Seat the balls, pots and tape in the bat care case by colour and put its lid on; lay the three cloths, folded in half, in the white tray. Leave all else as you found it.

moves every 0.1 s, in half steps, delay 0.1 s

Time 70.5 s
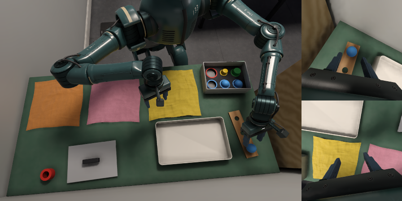C570 R504668307507599485410500456070e426627320 L605688267517585450405500468059e618638367

L500500500
L500502498500500500497e498490502
L502508494e494496498
L505516488500500500497
L505524486
L505522486500500500497
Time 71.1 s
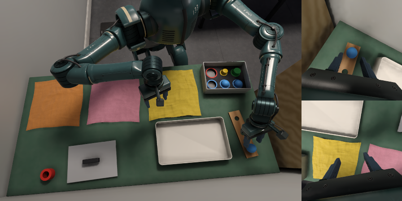C570 R504668307507599485410500456070e426627321 L606691265517585450405500468053e616638366

L505522486
L505524486
L507522484
L505520486
L502514492
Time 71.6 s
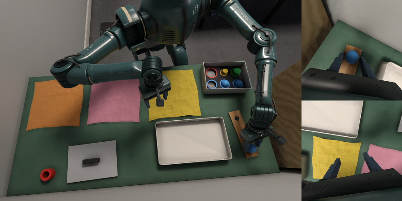C570 R504668307507599485410500456070e426627320 L607696262517585450405500468050e612642363

hold
L500500500
hold
L500500500500500500497
L500500500500500500496
hold
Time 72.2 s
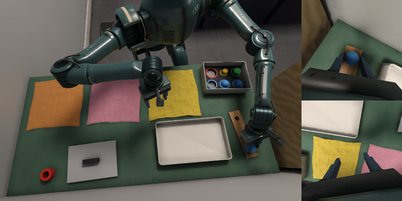C570 R504668307507599485410500456070e426627320 L607698261517585450405500468046e611643362

L500500500500500500497
hold
L500500500500500500497
hold
L500500500500500500497
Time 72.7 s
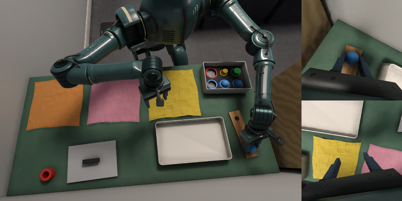C570 R504668307507599485410500456070e426627320 L607698261517585450405500468040e611643362

hold
hold
L500500500500500500497
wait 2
L500484502
L500464506500500500497
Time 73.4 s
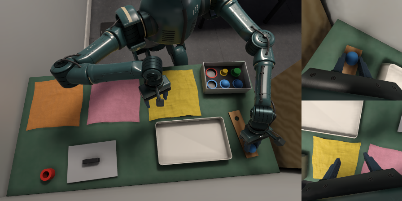C570 R504668307507599485410500456070e426627320 L607697261517585450405500468036e611643362

L499442510500500500496
L497432514500500500508
L493434526502498502500
L486450537506498504508e525462519
L481470553510494505500e529466524
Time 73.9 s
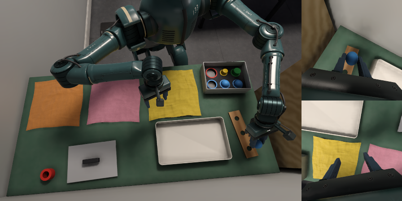C570 R504668307507599485410500456070e426627320 L606682265517585450405500468035e615636365

L474488567514492507500e531478524
L468498576516492509500e533480528
L468500578516490509500
L468500578516490507500
L466502578516490509500
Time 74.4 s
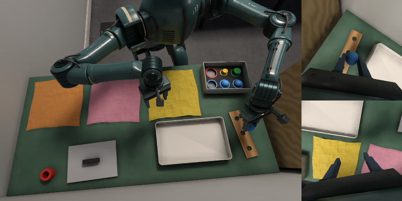C570 R504668307507599485410500456070e426627321 L599680283515591462408498460035e623629372

L466502576516492509500
L466500578516490509500
L466498578516490509500e519486523
L468498576516490509500
L468500578516492507500
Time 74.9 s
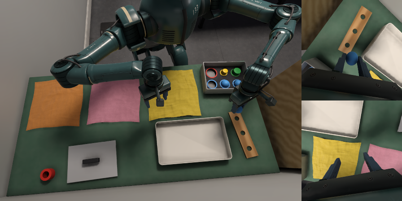C570 R504668307507599485410500456070e426627321 L592679302511596474412497453035e629627378

L466500576516492507500
L466498576516490509500
L466498578514490509500
L468498576514492509500e513492519
L466500576516492509500e511492517
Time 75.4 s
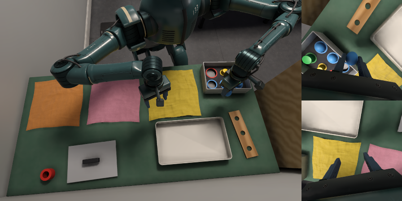C570 R504668307507599485410500456070e426627320 L583679322506599487416498446035e633626383

L468502574516490509500e509496515
L470508570516490507500
L479518549510494505500
L489530525
L496534508502500502500
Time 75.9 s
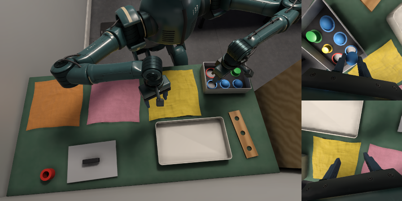C570 R504668307507599485410500456070e426627321 L575681341500600499420500439035e636625387

L498526502
L500514498
L500506500
hold
L500500500
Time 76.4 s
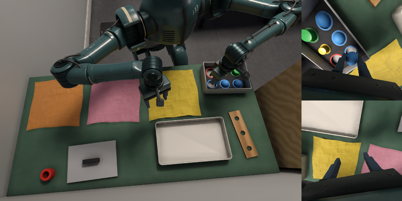C570 R504668307507599485410500456070e426627320 L575686341500600500420500440035e636628386

hold
L500502500
L500506500
L500510500
L500512500
L500512500
L500512500
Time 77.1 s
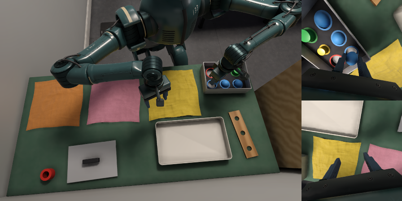C570 R504668307507599485410500456070e426627320 L575687341499600500420500440035e636629386

L500512500
L500512500
L500512500
L500512500
L500512500
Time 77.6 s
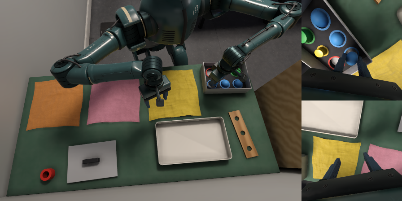C570 R504668307507599485410500456070e426627320 L575691341499600500420500440035e637631386

L500512500
L500512500
L500512500
L500512500
L500512500
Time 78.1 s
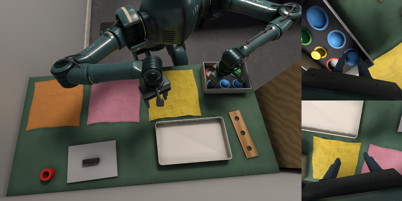C570 R504668307507599485410500456070e426627320 L575694341499600500420500440035e637633386

L500510500
L500506500
L500504500
hold
hold
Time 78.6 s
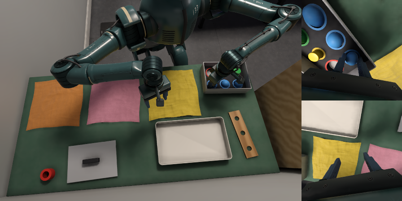C570 R504668307507599485410500456070e426627320 L575696341499600500420500440035e637634385

L500500500500500500512
hold
hold
hold
hold
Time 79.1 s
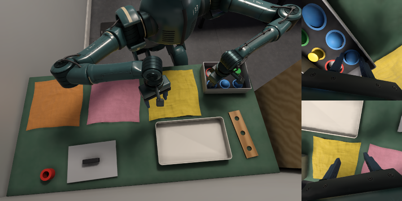C570 R504668307507599485410500456070e426627320 L575696341499600500420500440047e637634385

hold
hold
hold
L500482500
L500460500
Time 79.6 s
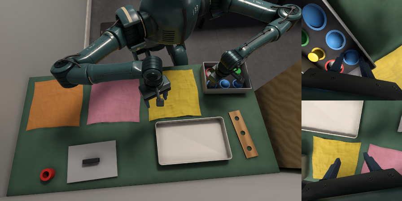C570 R504668307507599485410500456070e426627320 L575696342499600500420500440047e637634385

L500432500e496460506
L502420502500500500514
L514422509500502500500
L531438520500506500500
L552458533500512500500
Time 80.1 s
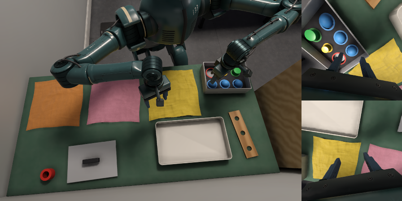C570 R504668307507599485410500456070e426627320 L576680342500600500420500440056e637626388

L568476542500516500500
L578484546502516500500
L580486548502516500500
L580486548500518498500e531510586
L580486548500518498500e525508587
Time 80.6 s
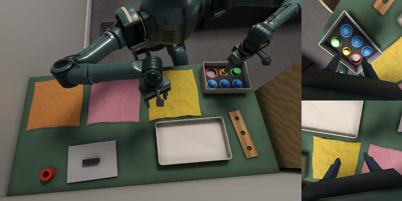C570 R504668307507599485410500456070e426627321 L593673352499600500413499451061e646627406

L580486546500516500500
L580486546502516500500
L580486548500518498500
L576486546500516498500
L570486542500514500500
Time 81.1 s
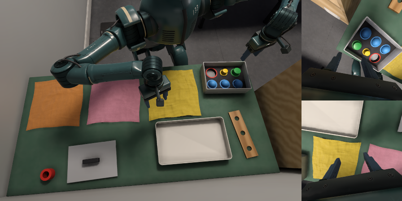C570 R504668307507599485410500456070e426627321 L614669364500600500406500465061e651631428

L558490535502512500500
L543492526502510498500
L529494518500506498500
L514498509
hold
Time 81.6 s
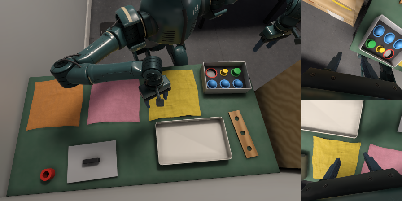C570 R504668307507599485410500456070e426627321 L628666373500600500403500475061e651634441

L500500500
hold
R498500498
R489500485498504500500
R474502471498508500500
R459502452496512498500
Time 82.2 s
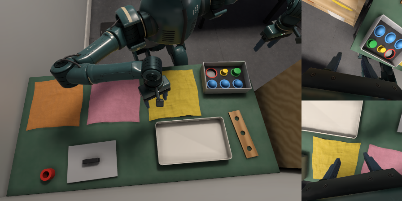C570 R503668306507599484410499456070e425628321 L629666373500600500403500475061e651635441

R447502437494514498500
R440502429494516498500
R440502429494516500500
R440502429492516500500
R442502429492516500500
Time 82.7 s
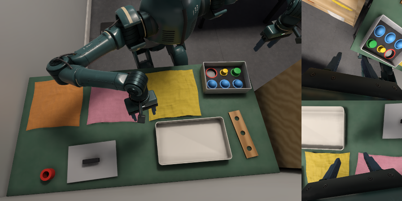C570 R489669290506598479405499468070e417633327 L629666373500600500403500475061e651635441

R442502429494518498500
R442502429494518498500
R440502429492516498500e489504511
R440502429492516500500e491500510
R440502431492516500500
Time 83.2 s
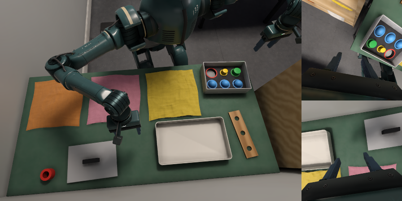C570 R474670271504596473401499483070e413636330 L629666373500600500403500475061e651634441

R442502431494518498500
R437502435494518498500
R435504440492516500500
R427506450492516500500
R422506458494518500500
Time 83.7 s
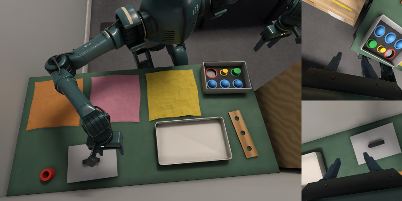C570 R458671254500594467400500498070e413636331 L629666373500600500403500475061e651634441

R418506468496518500500
R417508476496518502500
R413508479496518502500
R409508481498516502500
R409510483498516500500
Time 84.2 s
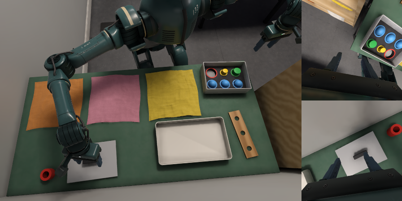C570 R436673246495593464401500514070e411638333 L629666373500600500403500475061e651634441

R409510485496518500500
R411510485496518502500
R411510483496518502500
R403514483498516500500
R399516485498516500500
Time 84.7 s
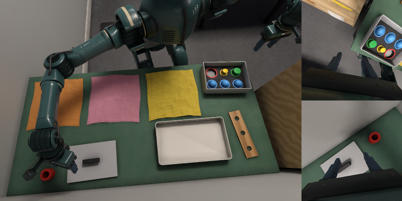C570 R414675242489592463404500527070e409640335 L629666373500600500403500475061e651634441

R409522487496516502500
R426528490496512502500
R444534495
R460536498500502500500
R474530501500502500500e502498498
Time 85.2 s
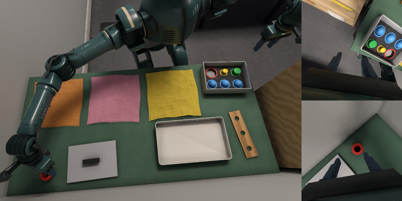C570 R390682239484591463408500539070e410640333 L629666373500600500403500475061e651634441

R482524501
R490512501
hold
hold
hold
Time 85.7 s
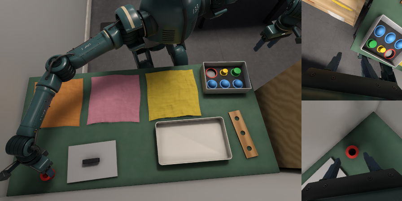C570 R386687239484591463408500540070e411640333 L629666373500600500403500475061e651634442

hold
R498510496500500500496
R496518492
R497524490
R497524490500500500496
R496522492
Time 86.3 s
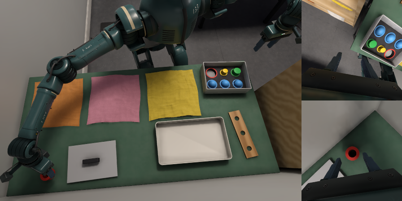C570 R385690238484591463408500540062e412641332 L629666373500600500403500475061e651634442

R494522492
R497522490
R496522492
R498514494
hold
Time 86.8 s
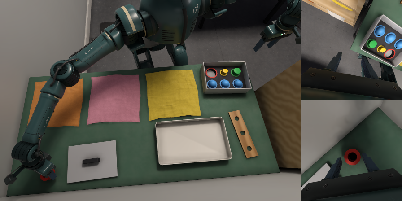C570 R384696236484591463408500540062e415642328 L629666373500600500403500475061e651634442

R500500500
hold
hold
R500500500500500500495
hold
R500500500500500500495
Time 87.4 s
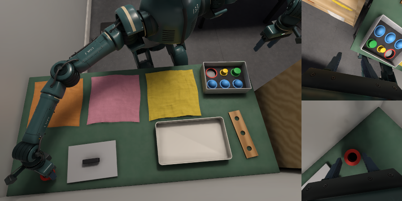C570 R384696235484591463408500540060e415642328 L629666373500600500403500475061e651634442

R500500500500500500495
R500500500500500500495
R500500500500500500495
R500500500500500500495
R500500500500500500495
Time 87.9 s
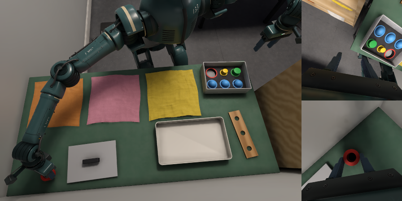C570 R384696235484591463408500540047e415642328 L629666373500600500403500475061e651634442

hold
R500500500500500500495
R500500500500500500504
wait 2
R502480502
R504458506
R509434513
R517424515
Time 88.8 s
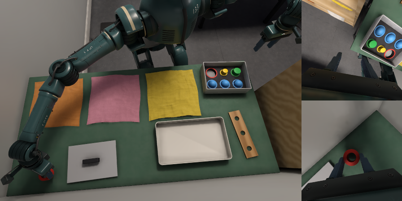C570 R385691236484591463408500540046e414641329 L629666373500600500403500475061e651634442

R531430516500496500500
R551448513500492500500
R571468512500490500500
R588484511500488500500
R594492511500486500500
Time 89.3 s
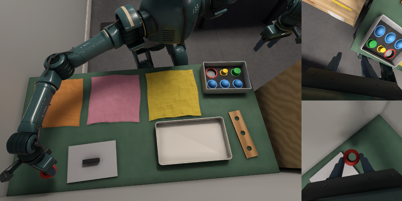C570 R397677240486591462406500535046e410639335 L629666373500600500403500475061e651634442

R598494511500484500500
R598494511502486500500
R598494511502486500500
R600492511500486500500
R598492511500486500500
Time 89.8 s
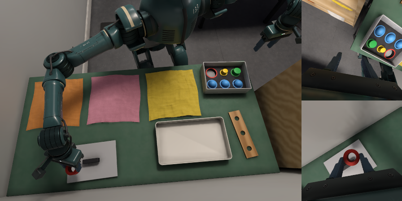C570 R420675242490591461403499524046e409640336 L629666373500600500403500475061e651634442

R596494511500486498500e511488487 Le498500500
R596494511500484498500
R595490513500484500500
R593494517502486500500
R591496527500490500500
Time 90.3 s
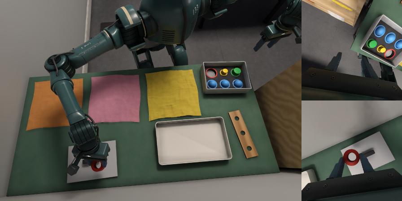C570 R448673246496591459400499510046e412637332 L629666373500600500403500475061e651634442

R588498537
R582500546500498500500
R581500552
R579500554e515486487
R577500554500498500500e517484485
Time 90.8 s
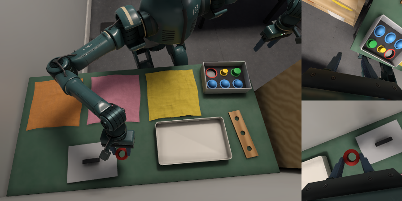C570 R468673255497591459400499506046e415636328 L629666373500600500403500475061e651634442

R579500554e521484481
R581500556502498498500
R579500554
R577500554500498500500
R577502554500498500500
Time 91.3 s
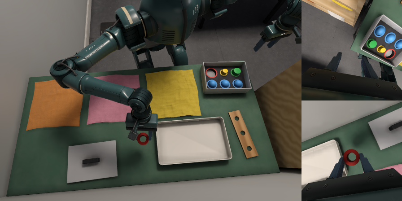C570 R491673271498591459400500505046e422632322 L629666373500600500403500475061e651634442

R579500554
R581500554e558474467
R579500554500498500500
R579500554
R579500554
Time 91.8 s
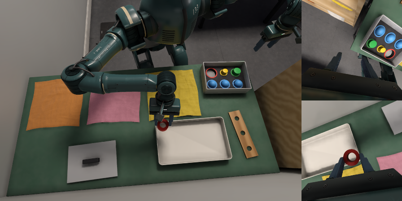C570 R512673286498591459400500503046e436626314 L629666373500600500403500475061e651634442

R579500556502498500500
R579500556
R581500554500498500500e587476485
R579500554
R577500554
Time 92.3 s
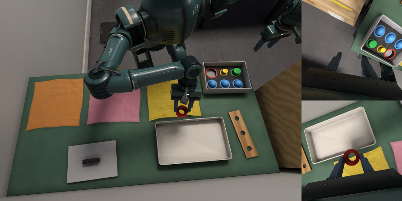C570 R533673300499591459400499502046e458621308 L629666373501600500403500475061e651634442

R577500554500498498500
R575500558
R573500562
R566502570
R558502573
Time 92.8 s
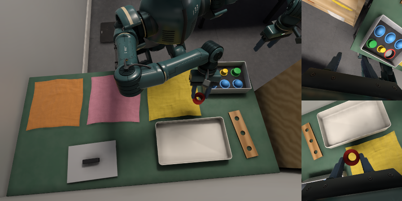C570 R553673316499591459400500502046e482618308 L629666373501600500403500475061e651634442

R552502579
R550502583
R548502583
R548502583
R550504583
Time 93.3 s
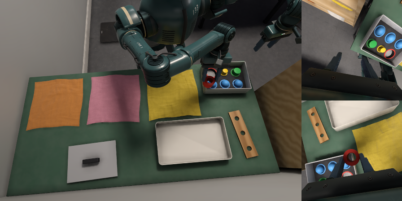C570 R565673335499591459400500502046e503616315 L629666373501600500403500475061e651634442

R550504583
R544514576
R538524566
R526538541
R513544519
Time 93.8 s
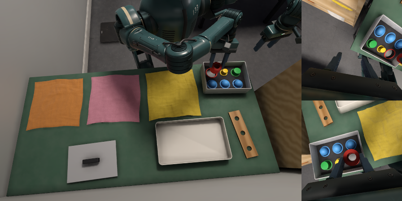C570 R578677356499591459400500502046e522617327 L629666373500600500403500475061e651634442

R504542504502498500500
R500532500
R498518500
hold
R500500500
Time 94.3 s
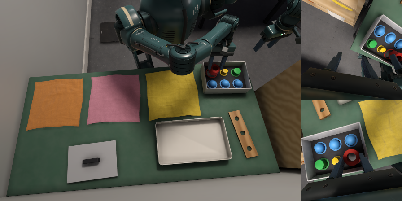C570 R578685358500591459400500501046e525621329 L629666373500600500403500475061e651634442

hold
R500500500
R500502500
R500506500
R500508502
R498510504
R498512504
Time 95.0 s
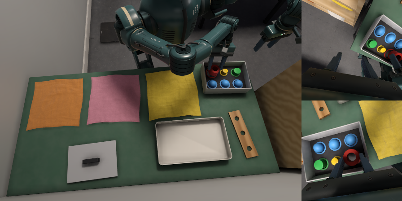C570 R578686358500591459400500501046e525622329 L629666373500600500403500475061e651634442

R498512502
R500512502
R500512502
R500512500
R500512500
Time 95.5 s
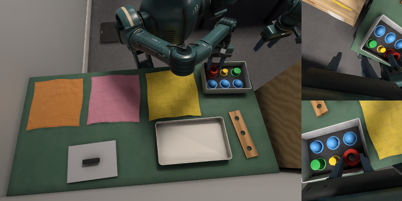C570 R578689358500591459400500501046e526623329 L629666373500600500403500475061e651634442

R500512500
R500510500
R500510500
R500512500
R500512500
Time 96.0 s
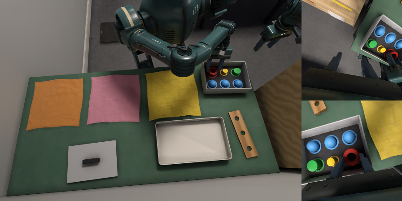C570 R578692358500591459400500501046e526624329 L629666373500600500403500475061e651634442

R500512500
R500510500
R500510502
R500508502
R500500500
